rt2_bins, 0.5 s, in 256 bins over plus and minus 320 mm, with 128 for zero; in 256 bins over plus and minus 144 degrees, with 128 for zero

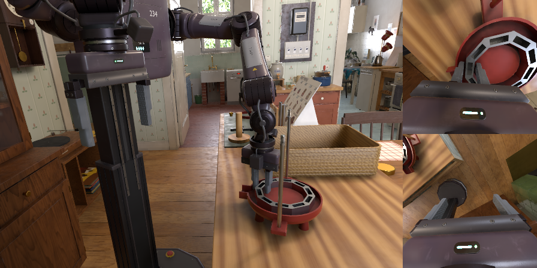R 393 -351 337, 0 0 -100, 0 -100 0, 110. L 504 24 58, 0 0 -100, 99 -11 0, 28. Base. Camera 733 -606 447, -54 78 -31, 83 55 -6

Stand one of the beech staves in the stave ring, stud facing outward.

0 128 128 128 128 128 128 0 125 130 145 128 128 129 190 128 128 128
